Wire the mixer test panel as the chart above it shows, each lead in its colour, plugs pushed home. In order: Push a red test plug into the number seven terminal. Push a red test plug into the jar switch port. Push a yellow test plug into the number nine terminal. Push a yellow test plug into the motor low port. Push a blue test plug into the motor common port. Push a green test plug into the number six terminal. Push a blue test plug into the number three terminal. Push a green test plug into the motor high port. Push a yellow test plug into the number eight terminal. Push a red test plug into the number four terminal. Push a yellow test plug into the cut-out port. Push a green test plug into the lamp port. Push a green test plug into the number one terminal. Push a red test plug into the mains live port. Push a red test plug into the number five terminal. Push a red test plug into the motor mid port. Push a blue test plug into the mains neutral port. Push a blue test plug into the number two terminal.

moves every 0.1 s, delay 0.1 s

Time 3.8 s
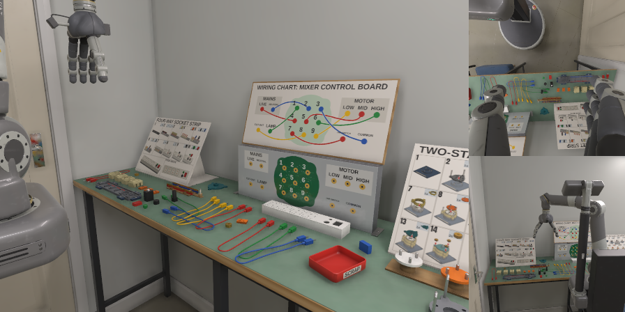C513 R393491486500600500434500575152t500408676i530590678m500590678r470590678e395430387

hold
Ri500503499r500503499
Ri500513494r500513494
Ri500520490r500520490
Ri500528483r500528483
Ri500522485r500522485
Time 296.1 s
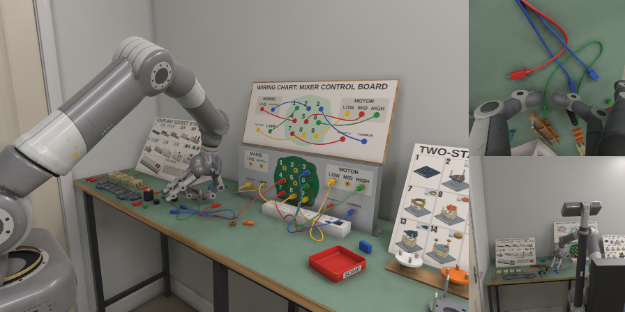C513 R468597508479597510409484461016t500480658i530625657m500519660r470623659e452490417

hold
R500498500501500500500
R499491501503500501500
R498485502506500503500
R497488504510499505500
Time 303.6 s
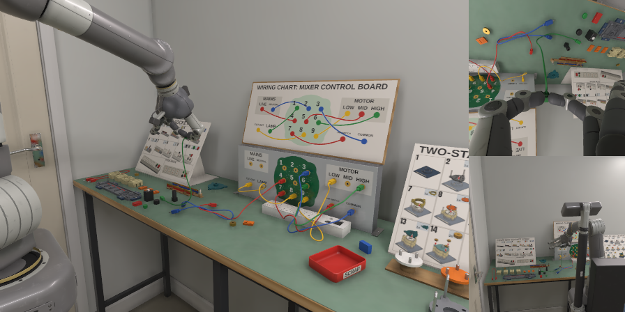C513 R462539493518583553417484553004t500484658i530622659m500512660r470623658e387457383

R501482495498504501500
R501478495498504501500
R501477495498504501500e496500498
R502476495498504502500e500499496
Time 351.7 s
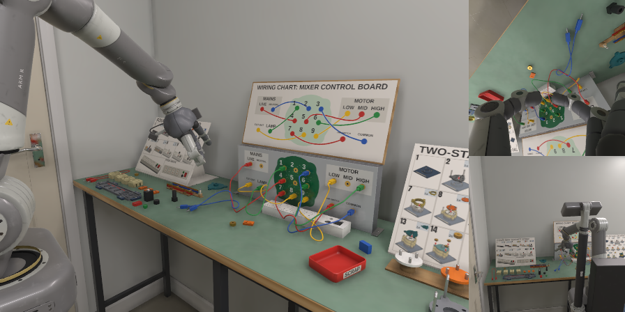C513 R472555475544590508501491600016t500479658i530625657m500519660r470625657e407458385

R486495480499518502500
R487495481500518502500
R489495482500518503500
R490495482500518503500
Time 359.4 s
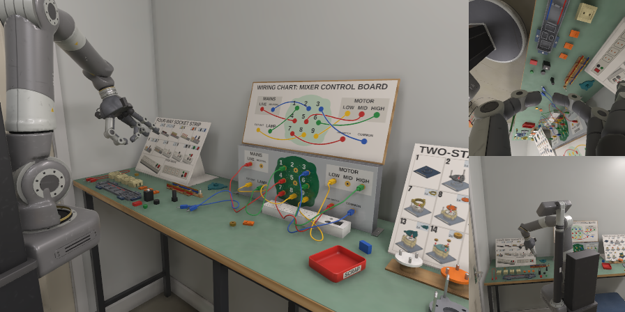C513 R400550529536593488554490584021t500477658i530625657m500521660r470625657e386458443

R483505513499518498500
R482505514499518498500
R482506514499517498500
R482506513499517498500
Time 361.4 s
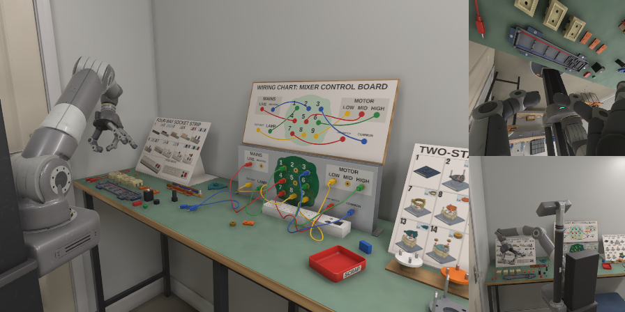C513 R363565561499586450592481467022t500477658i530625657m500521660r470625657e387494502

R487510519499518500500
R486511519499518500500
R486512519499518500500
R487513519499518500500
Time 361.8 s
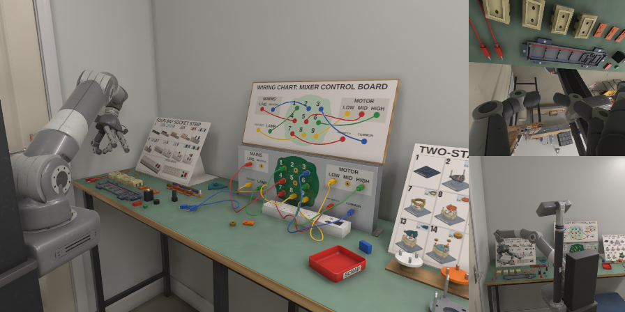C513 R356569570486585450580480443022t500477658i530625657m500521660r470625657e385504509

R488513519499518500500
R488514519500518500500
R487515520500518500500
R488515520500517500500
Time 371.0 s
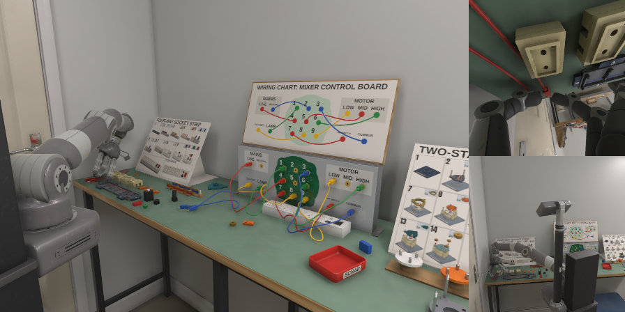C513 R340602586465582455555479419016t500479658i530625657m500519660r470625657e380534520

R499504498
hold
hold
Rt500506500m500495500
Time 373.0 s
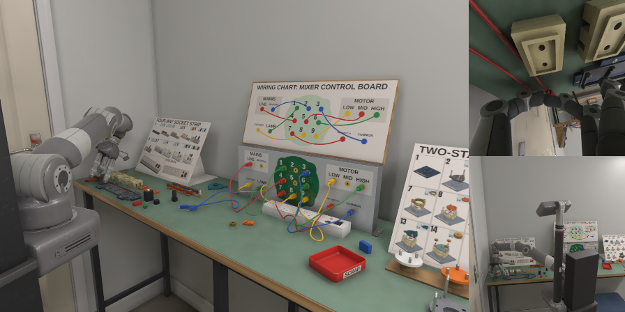C513 R339597586465582456554480419000t500486658i530601674m500504655r470600674e381530519

R500472496t500514491i500498501
R500473497i500498501r500498501
R500477498t500514491m500484492
R500485498
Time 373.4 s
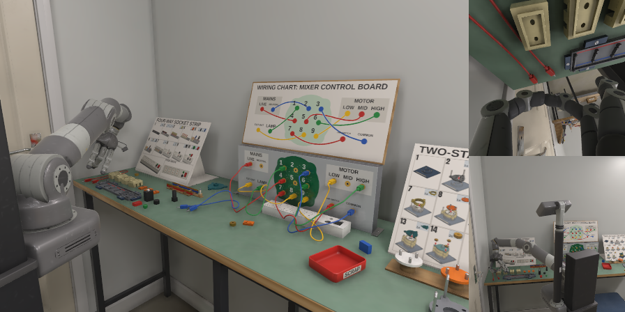C513 R339586584465582456554480418000t500487659i530598675m500504655r470598675e380523518

Rt500515490i500499500r500499500
R500499499m500484491
Ri500499500r500499500
Ri500497501r500498501
Ri500513492r500513493
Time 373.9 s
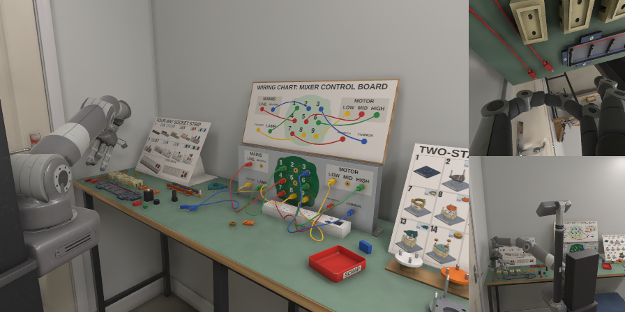C513 R340584584465582456554480419000t500487659i530596676m500504656r470596676e380523517

Ri500513493
Ri500513492r500513492
Ri500513491r500513491
Ri500512491r500512491
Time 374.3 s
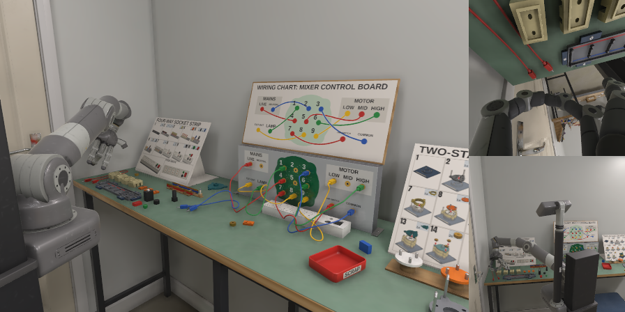C513 R339584584465582456554480419000t500487659i530611667m500504656r470611667e380523517

Ri500511492r500512491
Ri500507495r500510492
Ri500505496r500507494
Ri500505496
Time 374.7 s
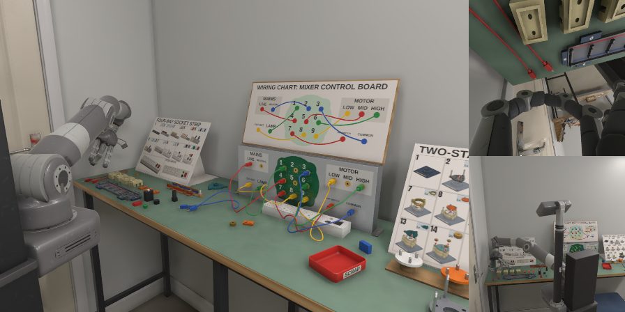C513 R339584584465582456554480419000t500487659i530623658m500504656r470626656e380523517

Rr500501499
Rr500503497
hold
hold
R496504500504499495500t500493500i500498502m500513504r500499500e502489495
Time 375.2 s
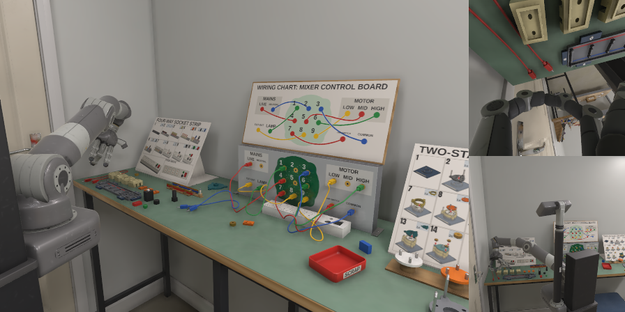C513 R339584584465582456554480419000t500487659i530627655m500504656r470626656e380523517

R492508500509499491500t500490501m500516504e500473490
R489508500511499489500r500501499e495469487
R490508501512500489500t500495499r500503498
R490509502512500489500r500503497
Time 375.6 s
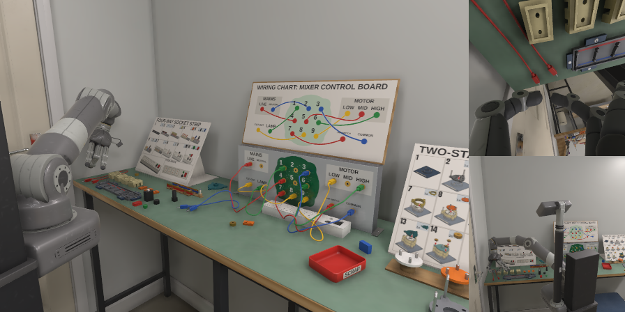C513 R336589585478592468553484417017t500478659i530625657m500519660r470623659e379511513

R490508501511500489500r500502498
R490508500511500489500
R491508500510500489500
R495504500506500493500
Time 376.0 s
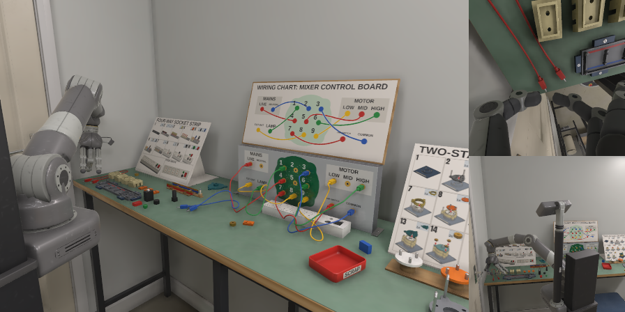C513 R332593585494598484550489414018t500478658i530625657m500520660r470625657e373503508

hold
R501500501501500500500
hold
hold
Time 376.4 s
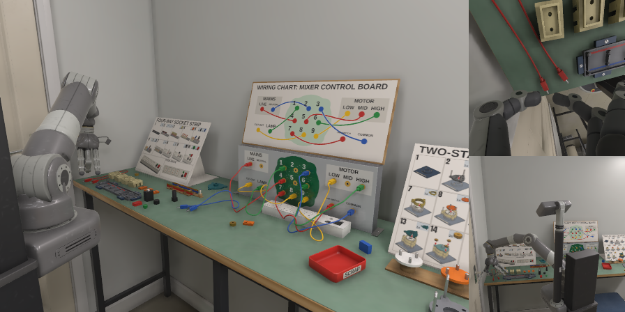C513 R331593585496599486550490414019t500478658i530625657m500520660r470625657e373502507

R500507500
R500515500
R500518500
R500517500
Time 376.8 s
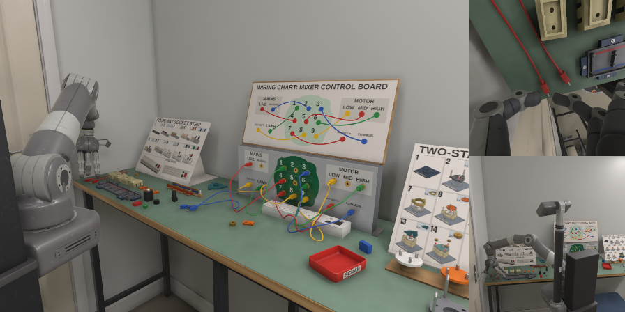C513 R331599585496599486550490414019t500478658i530625657m500520660r470625657e372504508

R500514500
R499510499
R499505499
hold
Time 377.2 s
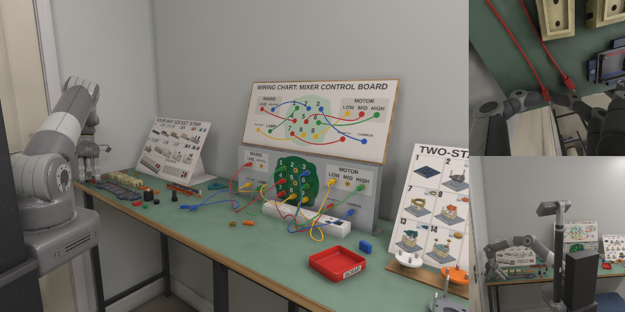C513 R331603585496599486550490414019t500478658i530625657m500520660r470625657e372505509

R500500500
hold
Rt500504500m500496500
Rt500505500m500495500
hold
Rt500504500m500495500
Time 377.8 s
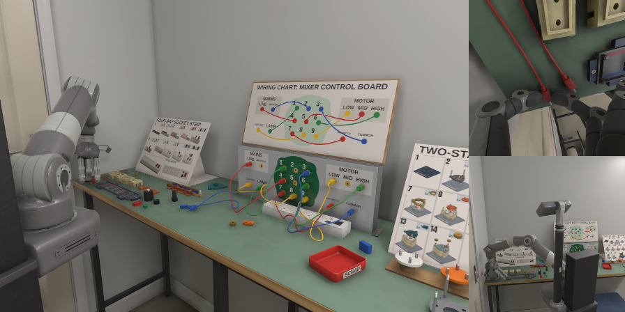C513 R331603585496599486550490414011t500482658i530625657m500516660r470625657e372505509

Rt500499500m500498499
Rt500502498i500497502m500494496r500495504
Rt500505496i500493506m500489494r500493506
Rt500507496i500493506m500489494r500493506
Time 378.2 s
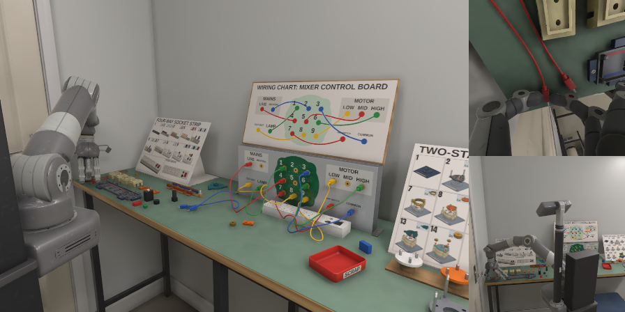C513 R331603585496599486550490414007t500483657i530621660m500513658r470621660e372505509

Rt500508496i500492506m500490496r500492506
Ri500492506r500492506
Ri500492506r500492506
Rt500508496i500492505m500490496r500492505
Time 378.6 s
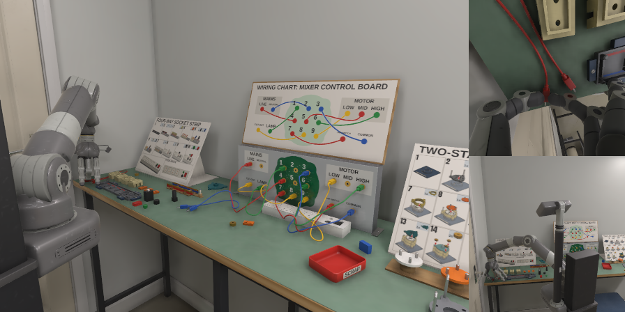C513 R331603585496599486550490414005t500484657i530614666m500512658r470612667e372505509

Rt500508496i500492505m500489495r500492505
Ri500492505r500492505
Rt500508496i500492505r500492505
hold
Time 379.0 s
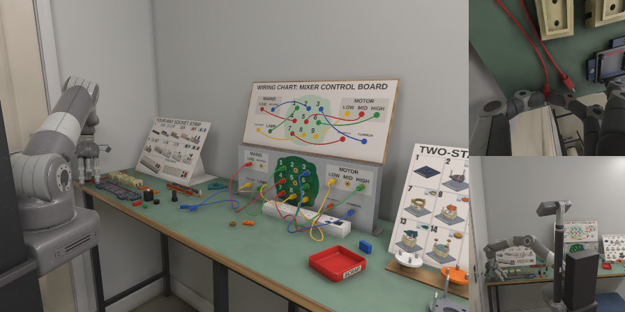C513 R331602585497599485550489414005t500484657i530611667m500512659r470602673e372505509

hold
R500499501
R500496501i500492505m500488494
R501489501i500492505r500500499
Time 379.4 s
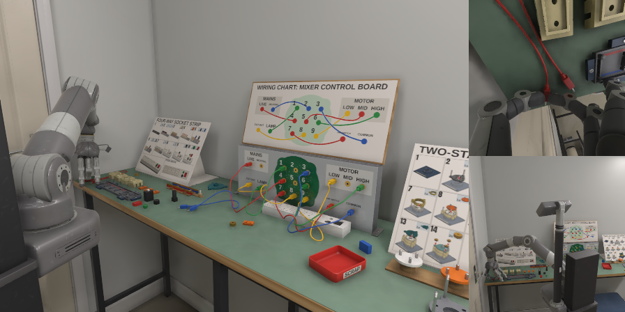C513 R331601585497599485550489414005t500484657i530606671m500512660r470599675e372505509

R501483501i500492505
R503477502i500494503r500499500e504494497
R504473503t500508495r500496501
R507468503
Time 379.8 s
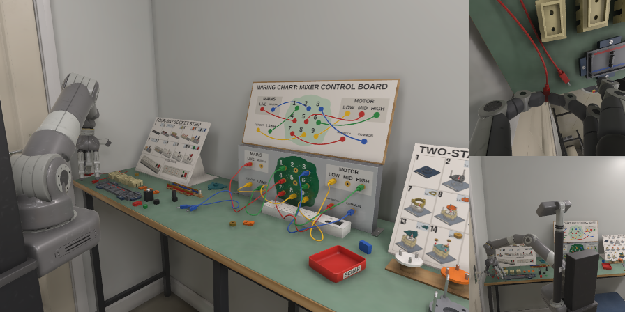C513 R333590586496599486550490414005t500484658i530599675m500512660r470596676e373502507

R507464504i500497501r500497501
R508462505
R508464505i500496502
R507468504
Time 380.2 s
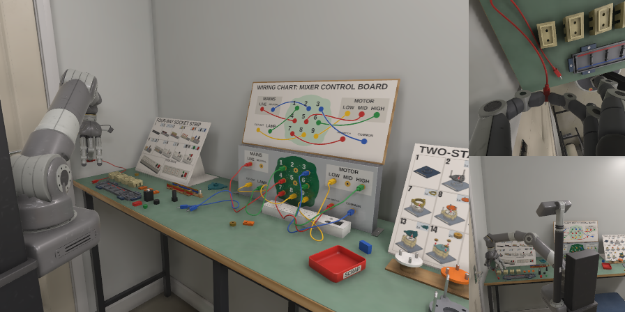C513 R336576588496599486550490414005t500484658i530596676m500512660r470594676e372499505

R506472504
R505477503
R504482502
R503489501
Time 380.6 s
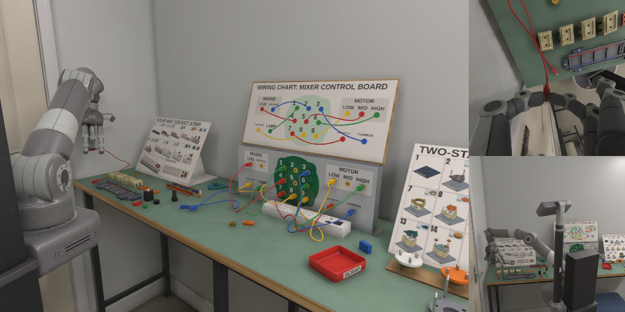C513 R338565590496599486550490414005t500484658i530594677m500512660r470594676e371500505

hold
hold
hold
hold
R500499500
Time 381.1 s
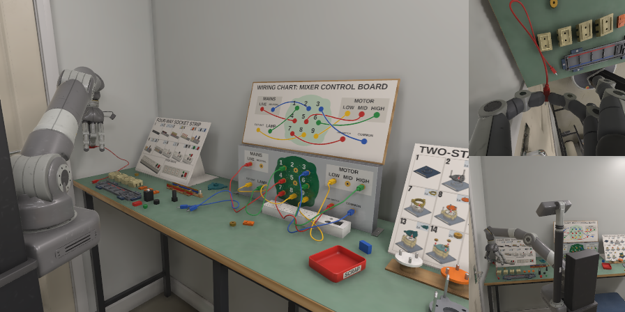C513 R338564590496599486550490414005t500484658i530594677m500512660r470594676e371500505

R500496500e501498502
R500491500e502493502
R501487500e501488501
R500484500e500484500
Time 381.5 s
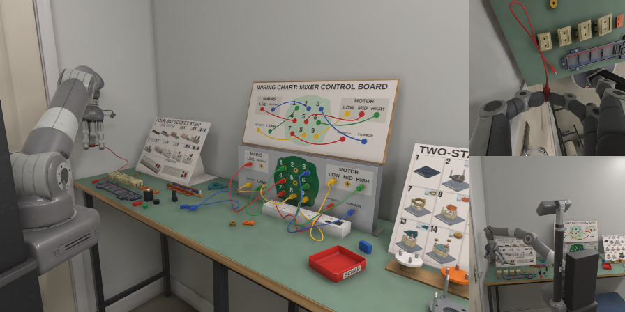C513 R338561590496599486550490414005t500484658i530594677m500512660r470594676e371497506

R500481500e499482500
R500478500e499482500
R500477500e499482500
R500479500e499481500
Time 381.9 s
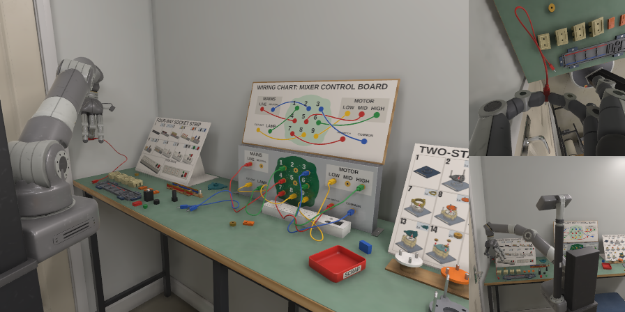C513 R338551590496599486550490414005t500484658i530594677m500512660r470594676e371489506

R500481499e500481500
R501481499e500482500
R501482500e500483501
R500483500e500483501
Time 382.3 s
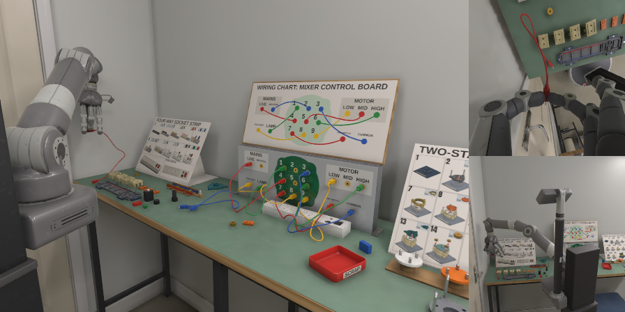C513 R338543590496599486550490414005t500484658i530594677m500512660r470594676e371481506

R500483500e500483501
R500482500e499482501
R500482500e500481501
R500482500e500481500
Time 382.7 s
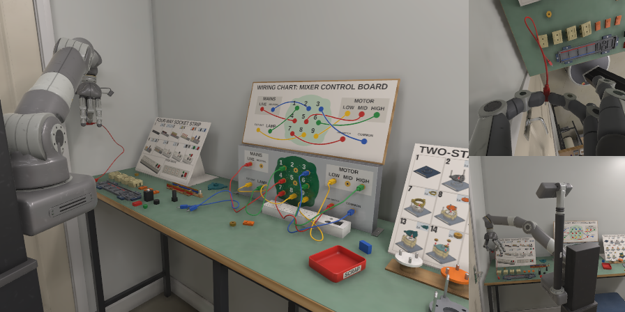C513 R338534590496599486550490414005t500484658i530594677m500512660r470594676e371473506

R501482500e500482500
R500481500e500482500
R500481500e500481500
R500481500e500481500
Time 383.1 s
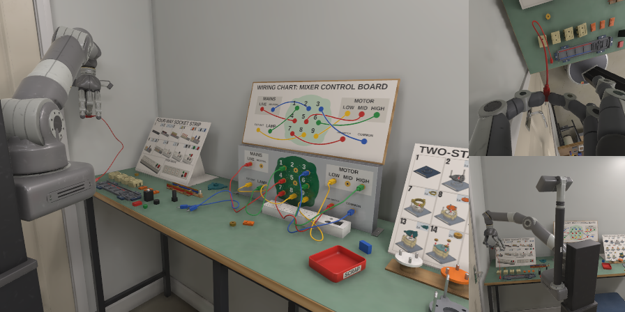C513 R338527590496599486550490414005t500484658i530594677m500512660r470594676e371464506

R500481499e500481500
R501481499e500482500
R501483500e500483501
R500483500e500482501
